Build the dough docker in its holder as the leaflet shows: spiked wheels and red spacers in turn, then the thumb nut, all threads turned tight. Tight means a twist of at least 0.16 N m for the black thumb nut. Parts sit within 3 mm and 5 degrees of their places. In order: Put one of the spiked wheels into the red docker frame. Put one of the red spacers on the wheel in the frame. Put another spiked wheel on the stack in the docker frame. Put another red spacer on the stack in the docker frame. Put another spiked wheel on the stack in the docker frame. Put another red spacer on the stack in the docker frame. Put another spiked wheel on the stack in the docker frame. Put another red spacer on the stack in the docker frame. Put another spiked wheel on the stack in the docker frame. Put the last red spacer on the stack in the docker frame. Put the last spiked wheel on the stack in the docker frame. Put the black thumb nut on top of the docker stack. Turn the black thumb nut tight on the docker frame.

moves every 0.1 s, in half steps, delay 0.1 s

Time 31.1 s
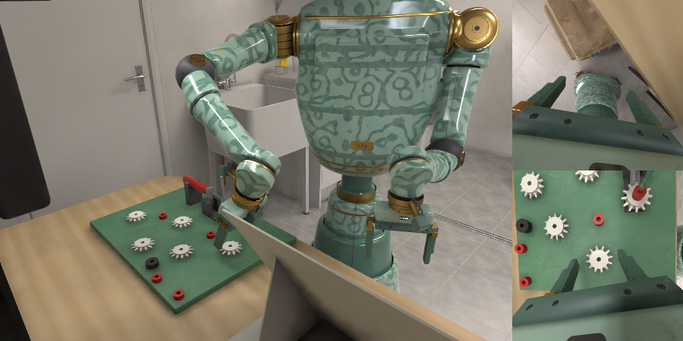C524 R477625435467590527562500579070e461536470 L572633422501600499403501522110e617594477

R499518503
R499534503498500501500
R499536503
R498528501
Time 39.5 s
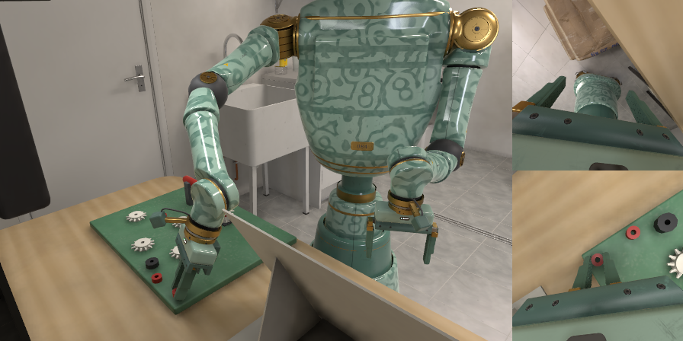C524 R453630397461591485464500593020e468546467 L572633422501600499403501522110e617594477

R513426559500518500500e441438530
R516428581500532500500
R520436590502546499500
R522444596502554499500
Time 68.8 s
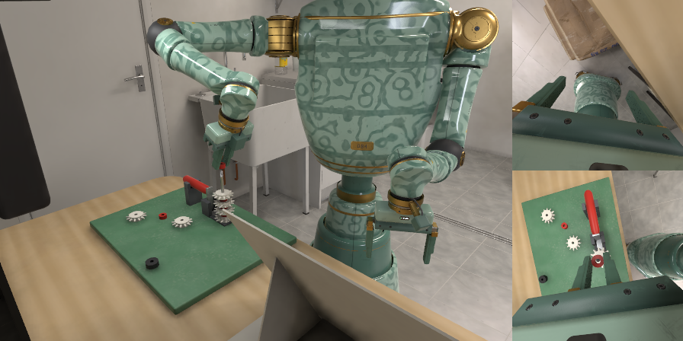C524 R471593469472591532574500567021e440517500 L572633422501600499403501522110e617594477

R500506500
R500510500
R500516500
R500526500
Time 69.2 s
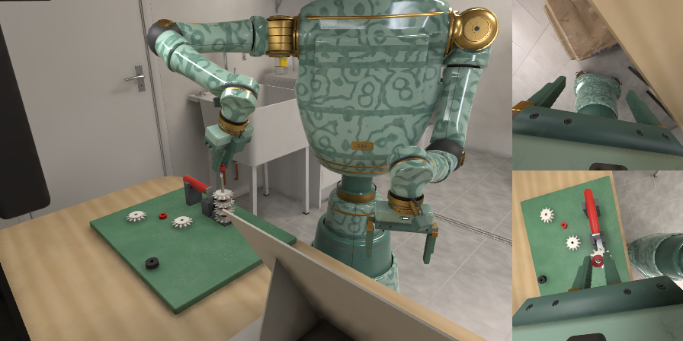C524 R471595469472591532574500567021e440518499 L572633422501600499403501522110e617594477

R500536500
R500550500
R498558501
R498550501
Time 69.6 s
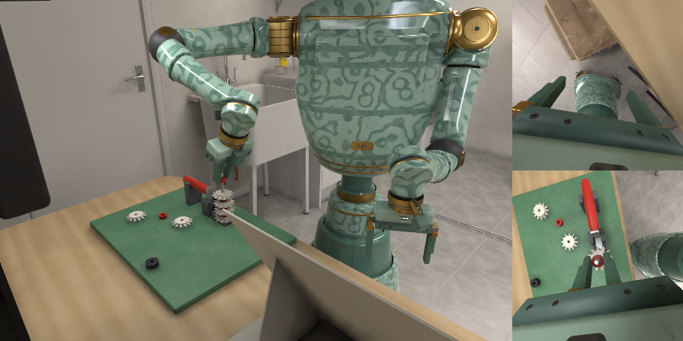C524 R471604469472590532574500567021e441522497 L572633422501600499403501522110e617594477

R501534502498500501513
R501518502
hold
hold
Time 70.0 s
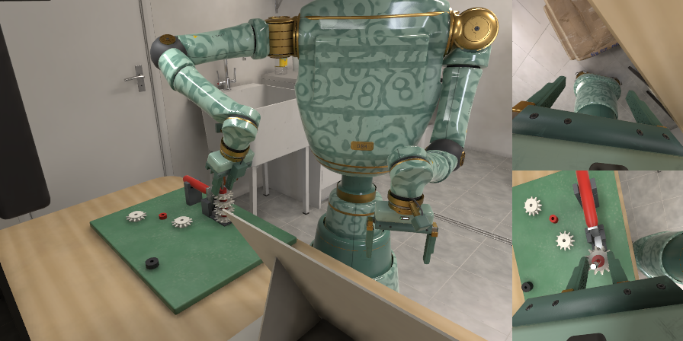C524 R471610469471590532575500567034e441526496 L572633422501600499403501522110e617594477

hold
hold
R500472500
R500442500
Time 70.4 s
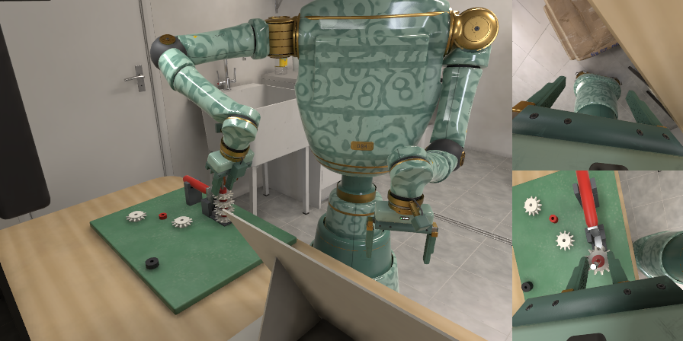C524 R471610469471590532575500567034e441526496 L572633422501600499403501522110e617594477

R500414500500502500500
R494404500500506500506
R473424496500510500500
R451462493503512501512
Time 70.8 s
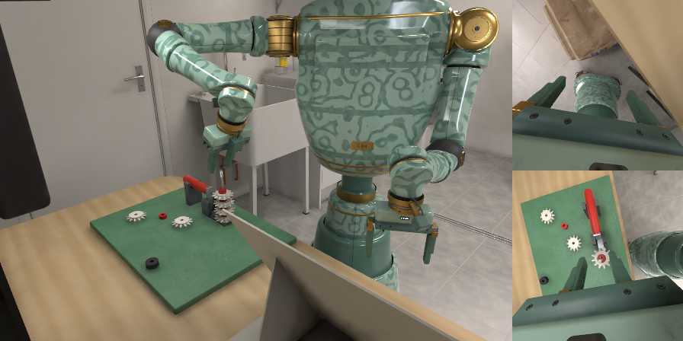C524 R470592469473591531576501565040e439518500 L572633422501600499403501522110e617594477

R438518491503514501500
R435566490502514499512
R438588491500512500500
R441594492500512500506
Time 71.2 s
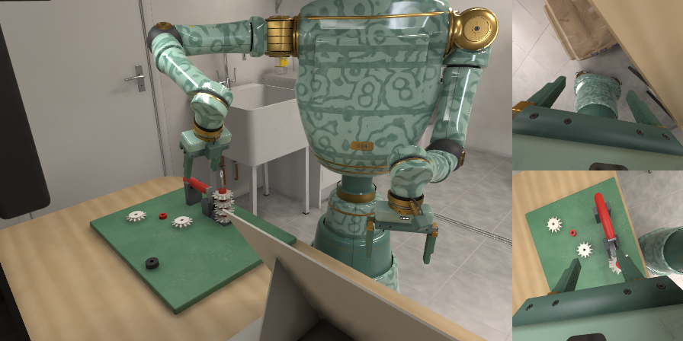C524 R457599467477591535582499557064e438520505 L572633422501600499403501522110e617594477

R444596496498512501500
R449594498498508501500
R463580502498504501500
R477560506
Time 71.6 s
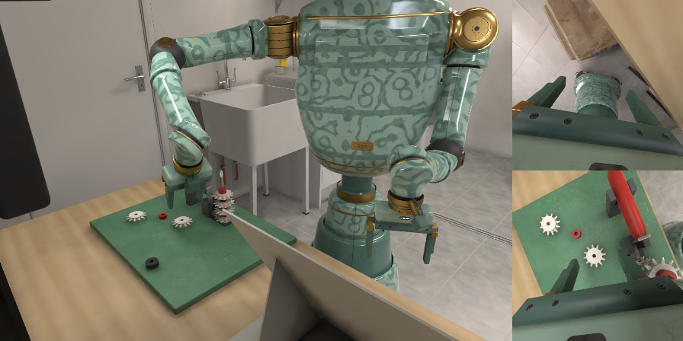C524 R445619466479590538586499550070e439528503 L572633422501600499403501522110e617594477

R489532504
R496510501
hold
hold
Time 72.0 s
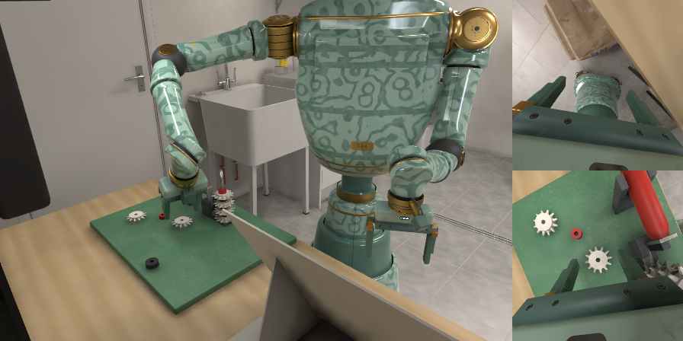C524 R443625467479591537587500550070e440532502 L572633422501600499403501522110e617594477

R500518500
R498536501498502501500e506512487
R498538501e508512485
R500526500
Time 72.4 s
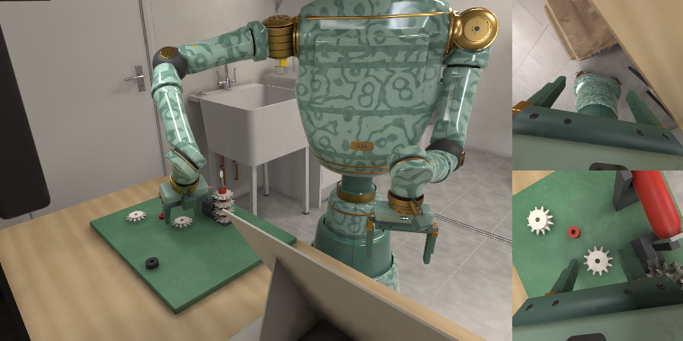C524 R443630467479591537587500549070e441534500 L572633422501600499403501522110e617594477

R500514500
hold
hold
R500502500500500500482
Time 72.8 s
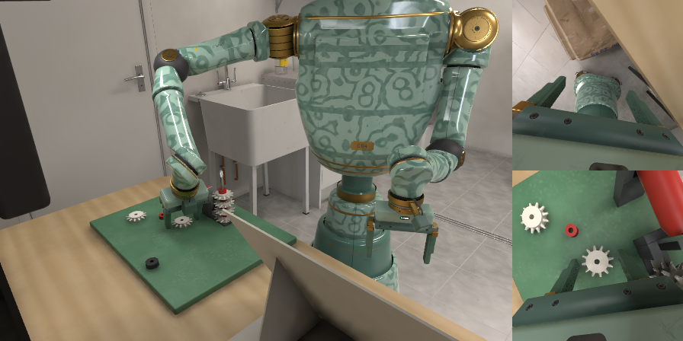C524 R443632467479591537587500549070e441535499 L572633422501600499403501522110e617594477

hold
hold
R500502500
R500500500
R500486500498500501496
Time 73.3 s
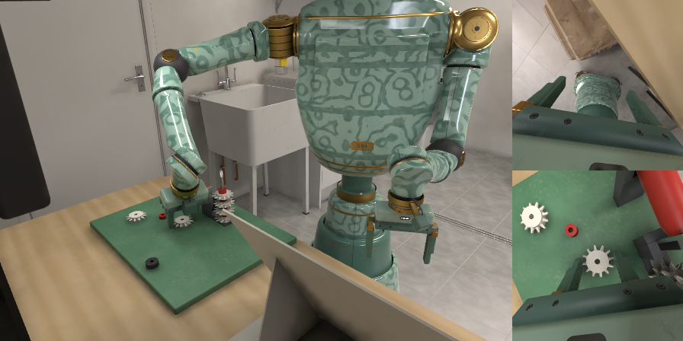C524 R443632467479591537587500549055e441535499 L572633422501600499403501522110e617594477

R500466500
R503438501500498500500
R507420502502494499500
R516410503502490499500
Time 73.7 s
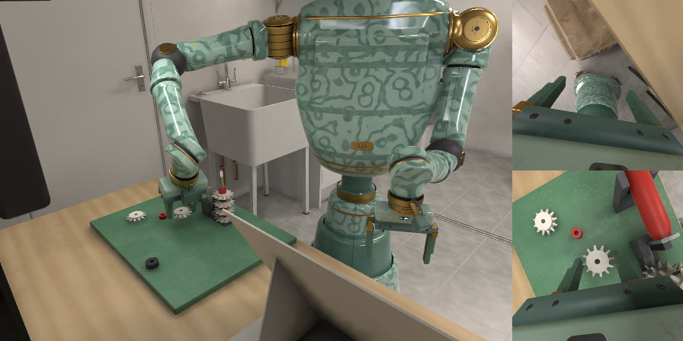C524 R443621467479591535586500551055e439530504 L572633422501600499403501522110e617594477

R528408503503488501500
R540410506503486501500
R549414507503484501500
R559422508502486499500
